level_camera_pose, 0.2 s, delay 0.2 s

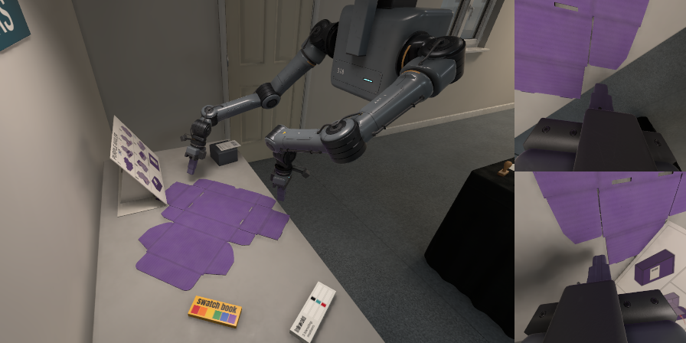R -297 704 1068, -29 93 -25, -32 -34 -88, 0. L 110 708 889, 0 100 -1, 41 1 91, 0. Base. Camera 760, 1 55 84, 100 -2 0
R426676517471593475468466412000 L527677472500600499541501591000 B500500500

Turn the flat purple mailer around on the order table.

R426681517 L526682473500600499541501591000
